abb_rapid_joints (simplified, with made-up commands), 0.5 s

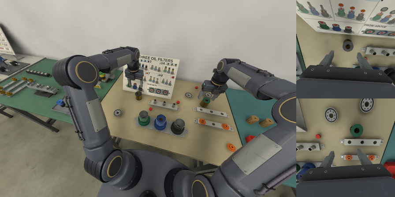R joints -4 31 2 75 -21 77 5, 532 -234 144, 0 1 -100, 10 -100 -1, 74. L joints -5 30 -2 76 -20 76 9, 533 238 144, 1 0 -100, -1 -100 0, 74. Torso joints 462. Base. Camera 47 20 621, 62 16 -77, 25 -97 0
T_ROB_R: MoveAbsJ [-3.7,30.7,1.5,75.4,-21.0,76.7,4.7], v10, fine, tool0;
T_ROB_R: g_MoveTo 73.6;
T_ROB_L: MoveAbsJ [-5.3,30.4,-1.5,75.6,-19.7,75.8,8.7], v10, fine, tool0;
T_ROB_L: g_MoveTo 74.5;
Set_torso [462.0];
Set_base [0.0,0.0,0.0];

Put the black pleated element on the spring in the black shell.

T_ROB_R: MoveAbsJ [3.9,40.8,0.3,52.2,-20.1,85.8,-8.1], v300, fine, tool0;
T_ROB_L: MoveAbsJ [-5.0,33.1,-2.0,80.9,-20.3,68.0,10.9], v150, fine, tool0;
Set_base [0.1,0.1,0.0];
